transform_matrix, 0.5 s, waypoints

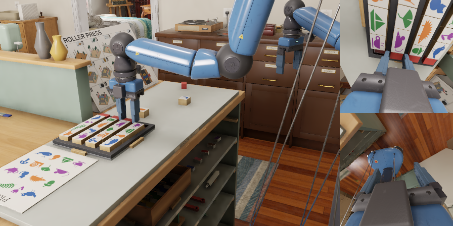R 314 -216 106, 0 0 -100, 0 -100 0, 94. L 403 455 50, 0 -1 -100, 91 42 0, 39. Base. Camera -479 929 456, 76 -54 -37, -59 -81 -3
right matrix: 1.000 0.000 0.000 0.314 0.000 -1.000 0.000 -0.216 0.000 0.000 -1.000 0.106; gripper: 0.094
left matrix: -0.423 0.906 0.003 0.403 0.906 0.423 -0.007 0.455 -0.008 -0.001 -1.000 0.050; gripper: 0.039
base: 0.000 0.000 0.000

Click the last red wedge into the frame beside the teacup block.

left matrix: -0.314 0.949 0.003 0.426 0.949 0.314 -0.007 0.414 -0.007 0.001 -1.000 0.073; gripper: 0.045
